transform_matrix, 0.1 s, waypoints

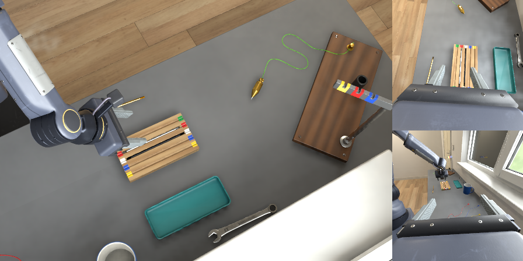R 413 -93 1111, 27 93 -25, 96 -24 14, 110. L 406 471 913, -1 61 -79, 100 2 0, 61. Camera 755 380 1908, -27 20 -94, 43 90 7
right matrix: -0.065 0.960 0.273 0.413 0.278 -0.245 0.929 -0.093 0.958 0.136 -0.251 1.111; gripper: 0.110
left matrix: -0.021 1.000 -0.012 0.406 0.788 0.024 0.615 0.471 0.615 0.004 -0.789 0.913; gripper: 0.061

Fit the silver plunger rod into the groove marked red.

right matrix: -0.066 0.960 0.273 0.413 0.278 -0.245 0.929 -0.093 0.958 0.137 -0.251 1.111
left matrix: -0.029 0.999 -0.018 0.398 0.781 0.034 0.624 0.451 0.624 0.004 -0.781 0.931; gripper: 0.101
